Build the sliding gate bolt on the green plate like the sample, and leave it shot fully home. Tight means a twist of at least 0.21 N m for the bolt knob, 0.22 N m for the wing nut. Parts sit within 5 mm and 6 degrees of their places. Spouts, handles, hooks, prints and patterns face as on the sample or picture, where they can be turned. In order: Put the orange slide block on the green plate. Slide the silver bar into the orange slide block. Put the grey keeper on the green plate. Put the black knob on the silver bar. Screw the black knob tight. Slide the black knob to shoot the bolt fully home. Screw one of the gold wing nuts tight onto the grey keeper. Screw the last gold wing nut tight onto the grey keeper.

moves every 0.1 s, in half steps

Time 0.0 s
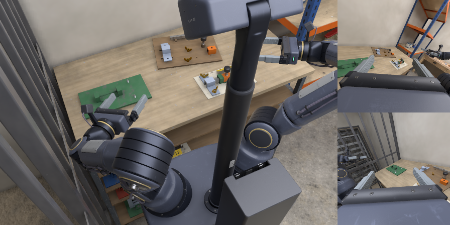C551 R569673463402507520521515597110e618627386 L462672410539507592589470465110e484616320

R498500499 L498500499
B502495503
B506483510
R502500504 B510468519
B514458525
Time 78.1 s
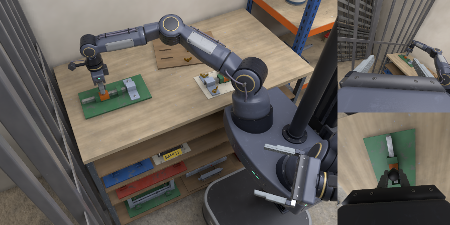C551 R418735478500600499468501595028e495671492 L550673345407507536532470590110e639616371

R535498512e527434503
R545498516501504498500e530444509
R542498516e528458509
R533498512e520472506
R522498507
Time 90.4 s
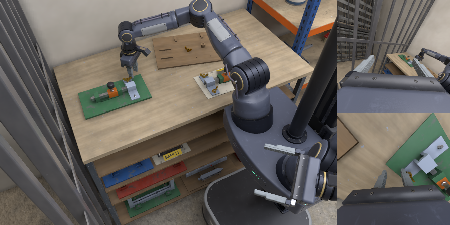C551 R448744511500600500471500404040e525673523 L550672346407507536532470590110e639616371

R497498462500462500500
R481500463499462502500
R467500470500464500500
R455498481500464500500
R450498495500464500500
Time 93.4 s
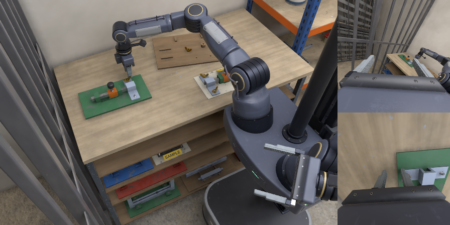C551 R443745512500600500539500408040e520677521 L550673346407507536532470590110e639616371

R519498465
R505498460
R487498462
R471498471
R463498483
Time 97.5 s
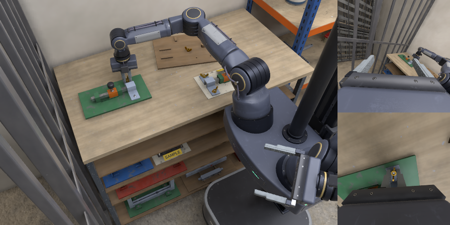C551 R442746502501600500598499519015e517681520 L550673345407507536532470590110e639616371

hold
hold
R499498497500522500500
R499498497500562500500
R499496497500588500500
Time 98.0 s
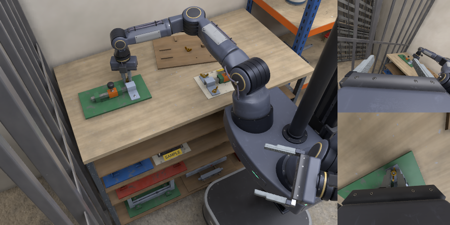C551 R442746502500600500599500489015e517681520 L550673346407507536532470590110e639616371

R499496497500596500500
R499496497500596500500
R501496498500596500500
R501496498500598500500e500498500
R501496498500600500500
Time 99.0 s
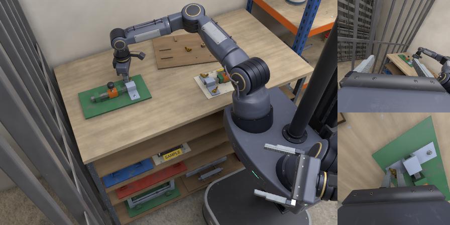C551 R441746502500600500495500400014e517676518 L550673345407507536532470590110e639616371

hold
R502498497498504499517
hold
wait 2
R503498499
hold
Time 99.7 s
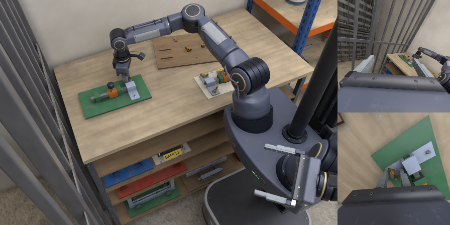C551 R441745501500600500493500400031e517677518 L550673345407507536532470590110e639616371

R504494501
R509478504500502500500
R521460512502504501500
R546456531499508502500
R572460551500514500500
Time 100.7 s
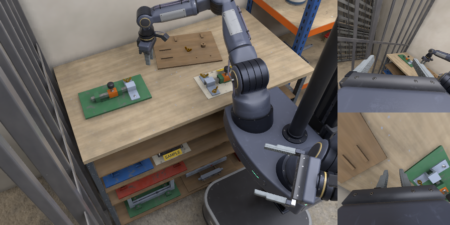C551 R470734523499600500473500404031e547662527 L550673346407507536532470590110e639616371

R591496566498516499500e586486508
R591500566500518500500e582490504
R588502562501518498500e578492499
R587504564501516498500
R587510564500516500500
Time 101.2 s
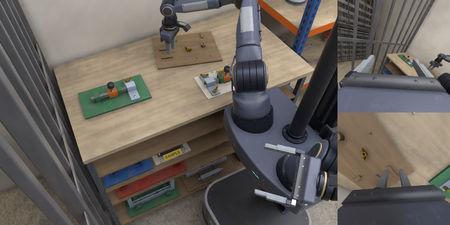C551 R494734541500600500458500409031e569659528 L550673346407507536532470590110e639616371

R587518564500516500500
R582524560500516500500
R561528546500512500500
R538530526501508498500
R515518510
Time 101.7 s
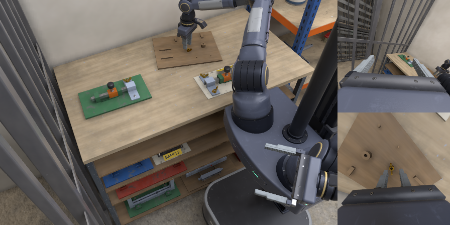C551 R512741555499600500447499415031e582661527 L550672346407507536532471590110e639616371

R506506502
R501498498500500500500
hold
R499500497
R499510497
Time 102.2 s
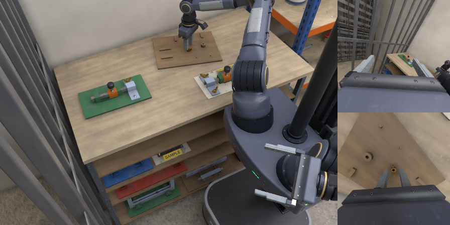C551 R513742555500600500447500415031e583661527 L550672346407507536532470590110e639616371

R499520497
R500522500
R500520500
R499510497
hold
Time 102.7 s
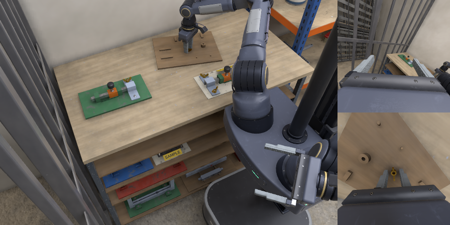C551 R513747555500600500447499415031e582664528 L550672346407507536532470590110e639616371

hold
R501498498500500500469
hold
hold
hold
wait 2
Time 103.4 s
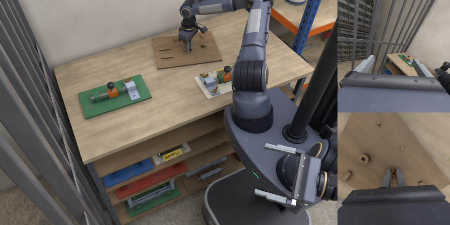C551 R513747555500600499447499415015e582664528 L550672346407507536532470590110e639616371

hold
hold
R499478497
R497458493
R484442477502490501500e497474491
R467436456502478501500e490472491
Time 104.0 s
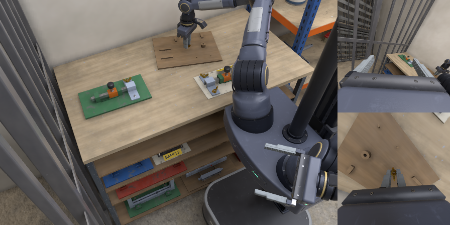C551 R511738552499600500452500412015e582660526 L550672346407507536532471590110e639616371

R453446437501470498500e476474493
R442460425499464497500
R438472420500460500500
R437478419499460502500
R437484419500460500500
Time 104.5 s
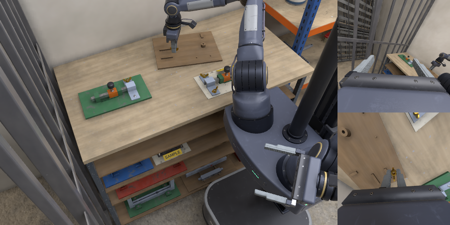C551 R494729532500600500485500401015e572655526 L550672346407507536532470590110e639616371

R436488416500458500500
R436492413500458500500e436512505
R436496416499460502500
R435500417499458502500
R437502419500460500500
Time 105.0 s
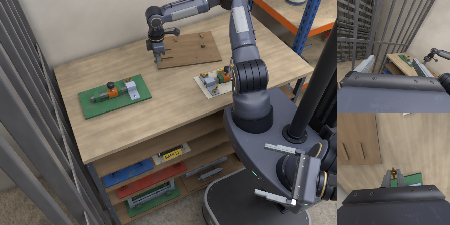C551 R476728509500600500525500403015e554657526 L550672346407507536532470590110e639616371

R436504416500460500500
R436508416500458500500
R438514420500460500500e417534487
R438520420499462502500
R440530421501462503500
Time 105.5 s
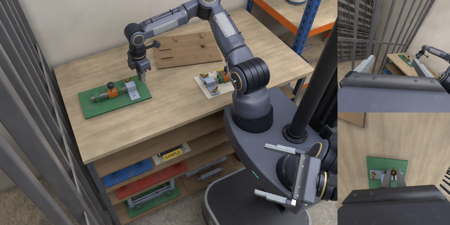C551 R459732487500600500559500419015e530664522 L550673345407507536532470590110e639616371

R446536430502464501500
R463540451500476500500
R484538474499488502500
R495522489
R499504497
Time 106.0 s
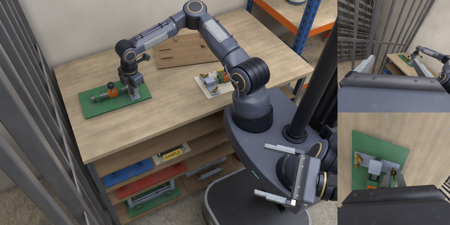C551 R451741478500600500571500430015e518672518 L550673345407507536532470590110e639616371

R503498499500500500500
hold
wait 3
R504496501
hold
R503498499
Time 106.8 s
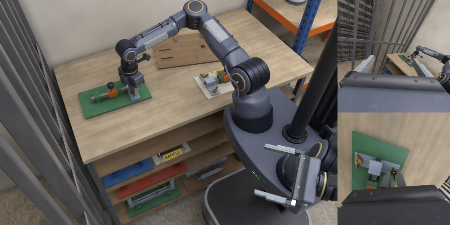C551 R452741478500600500571500430015e518672518 L550673345407507536532470590110e639616371

hold
hold
R501506498
R501514498
R500514500
R500510500500508500500
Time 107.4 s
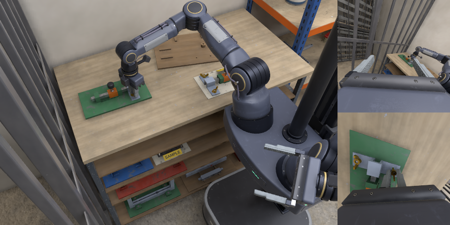C551 R452744478500600500571500430015e518674518 L550673345407507536532470590110e639616371

R501504498500546500500
R503502499502588501500
R503502499500606500500e499492497
R503502499500608500500
R503502499500612500500
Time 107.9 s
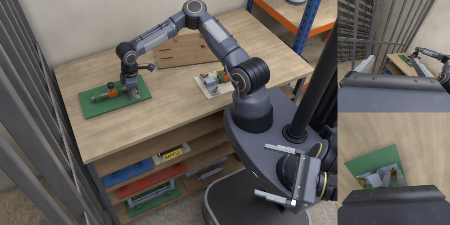C551 R452744478500600500505500400015e518671517 L550673345407507536532470590110e639616371

R503502499500612500500
R501502498500610500500
R501502498500606500500
R501502498500566500500
R503502499500524500500
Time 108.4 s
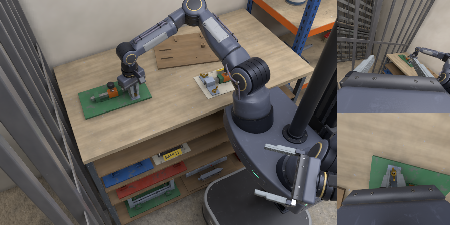C551 R452744478500600501425500434015e517666515 L550673345407507536532470590110e639616371

hold
hold
R501502498500502500525
hold
hold
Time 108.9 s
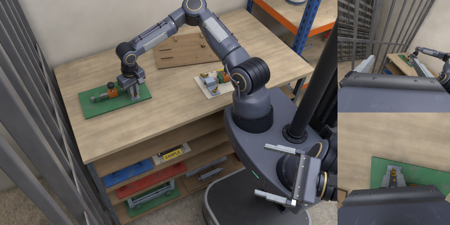C551 R452744478500600501423500436015e517666515 L550673345407507536532470590110e639616371

hold
hold
R503498499
R505496496500496500500
R510496478500484500500
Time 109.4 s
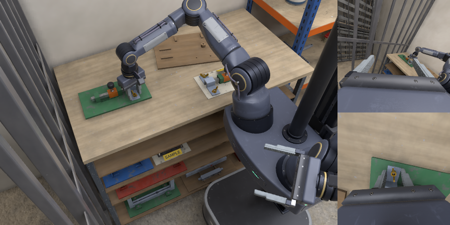C551 R452745477500600500425500434040e517666515 L550673345407507536532470590110e639616371

R514496458500470500500
R505496453500464500500
R492496458500464500500
R479498474500464500500
R470498487499462502500
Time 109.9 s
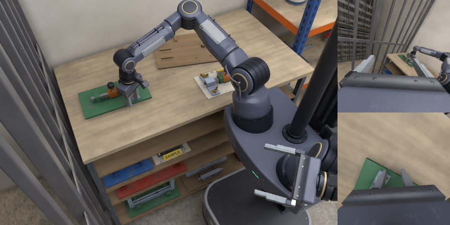C551 R450744468500600500451501413040e512668512 L550673345407507536532470590110e639616371

R468498500499462502500
R471500511500462500500
R479500524502462501500
R496498534500464500500
R515498534500464500500
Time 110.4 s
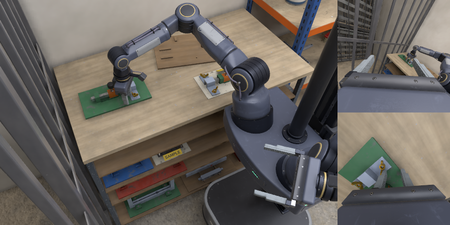C551 R445744473500600500485500401039e510672512 L550673345407507536532470590110e639616371

R529498532502462501500
R543498522502464501500
R552498509500464500500
R553500497500464500500
R549500485500462500500
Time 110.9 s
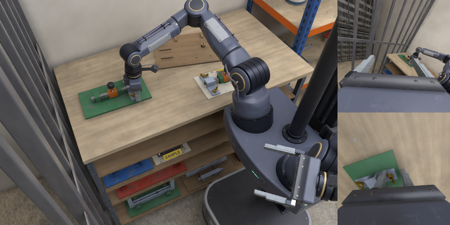C551 R457745476499600500520500402040e519670518 L550673345407507536532470590110e639616371

R533498472500462500500
R517498463501466498500
R494498462501480498500
R475498469500494500500
R464498478
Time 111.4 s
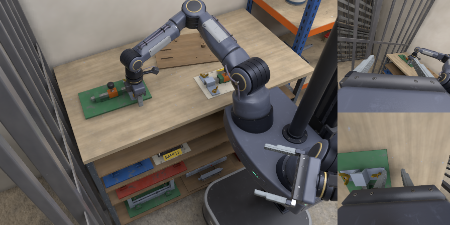C551 R456745468500600501539501408040e517670516 L550673345407507536532470590110e639616371

R461498486
R463498504
R471500521e493518500
R484500535
R498498539
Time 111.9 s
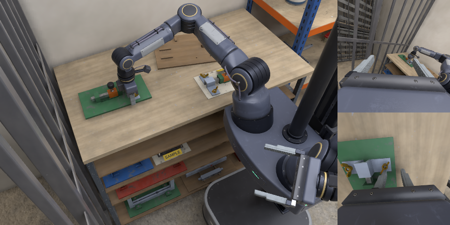C551 R449745472500600500539500408039e512674514 L550673345407507536532470590110e639616371

R515498534
R531498526
R541498518
R547500510
R540500491
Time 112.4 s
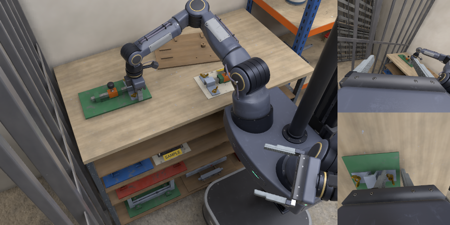C551 R457745477499600501539501408040e520671519 L550673346407507536532470590110e639616371

R528498473
R514498461
R502498458
R485498466
R469498474
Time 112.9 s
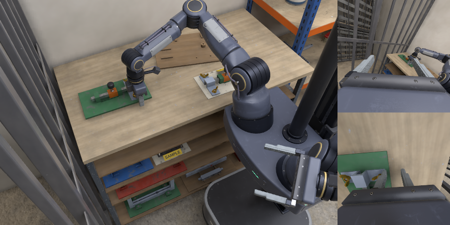C551 R457745469500600501539501408040e518670517 L550673345407507536532470590110e639616371

R461500483
R460500492
R466498511
R478498529
R493498539
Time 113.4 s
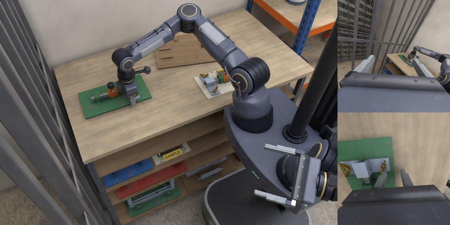C551 R449745471500600500539500408039e512673514 L550673345407507536532470590110e639616371

R506498541
R524498533
R536498522500500500500
R543498512
R545498501
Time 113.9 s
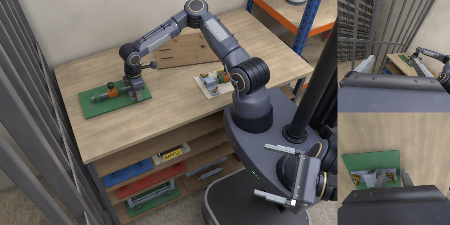C551 R456745477500600500539500408040e519671519 L550673345407507536532470590110e639616371

R536498483
R522500467
R505500460
R491498460
R476498467
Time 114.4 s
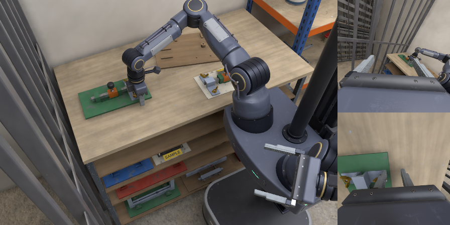C551 R458745469500600500539500408040e518670517 L550673345407507536532470590110e639616371

R465498476
R461498490
R462498503
R471500521
R484500535
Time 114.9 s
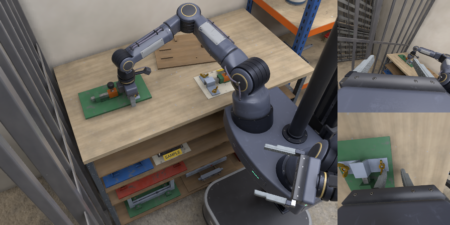C551 R449745470500600500539500408039e512673513 L550673345407507536532470590110e639616371

R500498539
R515498534
R515498520e519502515
hold
hold
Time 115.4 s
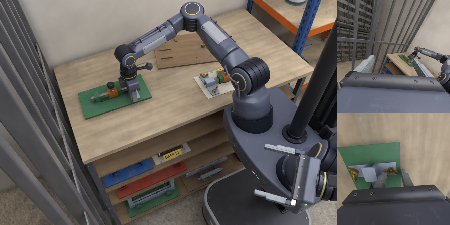C551 R450745475500600500539500408040e516673517 L550673345407507536532470590110e639616371

R509500511500484500500
R514500519500464500500
R510500514500436500500
R503498502500414500500
R501498498502404501500
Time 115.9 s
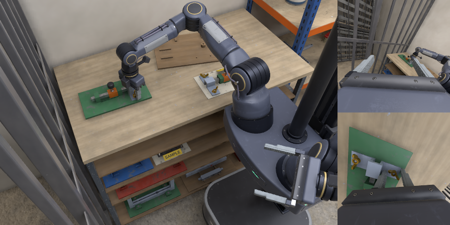C551 R452745478500600500581500442040e518675519 L550673345407507536532470590110e639616371

R503498499502402501500
R503498499500404500500
R501498498500408500500
R501498498502444501500
hold
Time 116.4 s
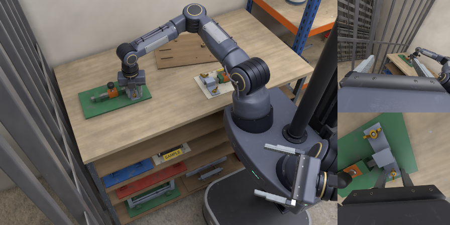C551 R452746478500600500600500509040e518677519 L550673345407507536532470590110e639616371

R501498498500498500500
R501498498500500500460
hold
hold
hold
hold
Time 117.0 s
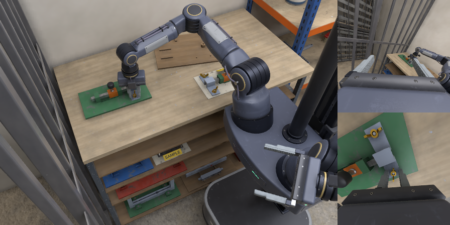C551 R452746478500600500600500509020e518677519 L550673345407507536532470590110e639616371

hold
hold
hold
R504498501500506500500
R504498501500538500500
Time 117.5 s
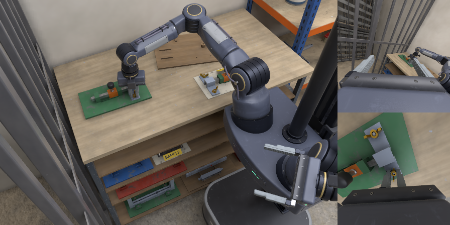C551 R452746478499600500600501504015e518677519 L550673345407507536532470590110e639616371

R504498501500574500500e500500500
R503498499500590500500
R503498499498594499500
R503498499498594499500
R503498499500594500500
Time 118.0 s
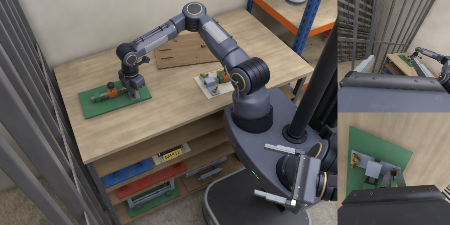C551 R452746478500600500570500428015e518675519 L550673345407507536532470590110e639616371

R503498499500594500500
R503498499500592500500
R500498500500592500500
R500498500500586500500
R502498501499554502500
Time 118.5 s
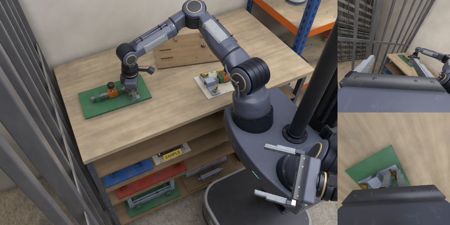C551 R452746478500600500497500400014e517671517 L550673345407507536532470590110e639616371

hold
R502498501502506501500
hold
hold
R502498501502502501517
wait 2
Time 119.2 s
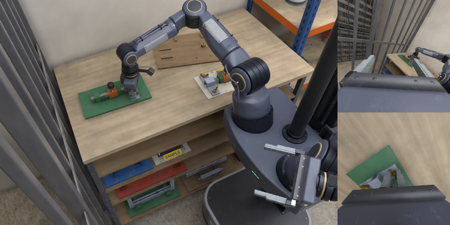C551 R452746478500600500493500400021e518670517 L550673345407507536532470590110e639616371

hold
R501498498500502500500
hold
R501494498
R503478499
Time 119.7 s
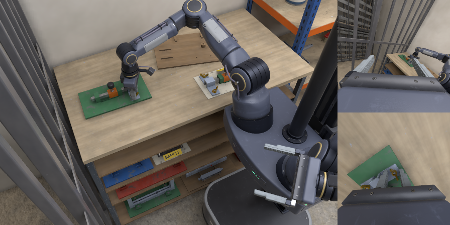C551 R452745478500600500492500400031e518670517 L550673345407507536532470590110e639616371

R503456499500500500540
R503438499500500500540
R505428496500500500540
R522424493500500500540
R541420489500500500540e538454501
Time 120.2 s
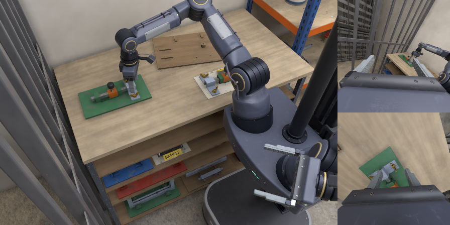C551 R455727477500600500492500400071e521661516 L550673345407507536532470590110e639616371

R561428485500500500540
R569442484500500500532
R558458486
R540472491501500498500
R521484495
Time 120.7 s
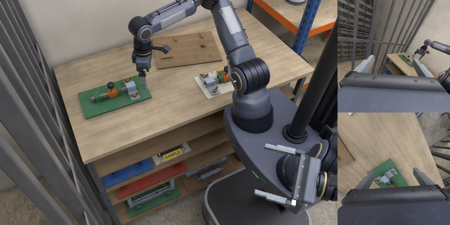C551 R469714474500600501492501400110e534649516 L550673345407507536532470590110e639616371

R507494497
hold
R501500498
hold
hold
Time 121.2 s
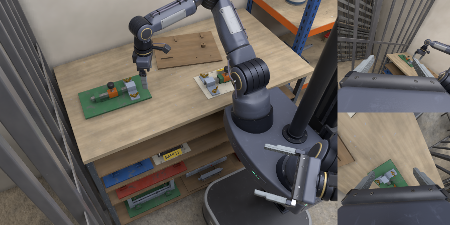C551 R469714474500600500492500400110e534649516 L550673345407507536532470590110e639616371

hold
hold
hold
